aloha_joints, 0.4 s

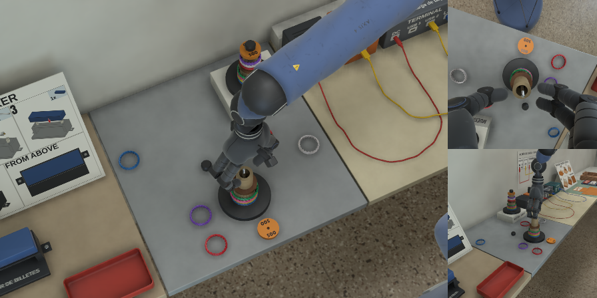R joints 122 18 -111 117 -64 22 98, 631 43 143, 1 5 -100, 0 100 5, 50, tips 0 -37 162, 15 36 164, -15 36 164. Torso joints 600. Base. Camera 46 493 1584, 40 -27 -88, -61 -79 -3
[2.136, 0.317, -1.941, 2.034, -1.121, 0.378, 1.715, 0.33, 0.000, -0.037, 0.162, 0.015, 0.036, 0.164, -0.015, 0.036, 0.164, 0.600, 0.000, 0.000, 0.000]

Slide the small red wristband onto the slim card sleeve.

[2.154, 0.216, -1.893, 2.005, -1.128, 0.425, 1.801, 0.36, 0.000, -0.040, 0.165, 0.015, 0.039, 0.166, -0.015, 0.038, 0.166, 0.600, 0.000, 0.000, 0.000]
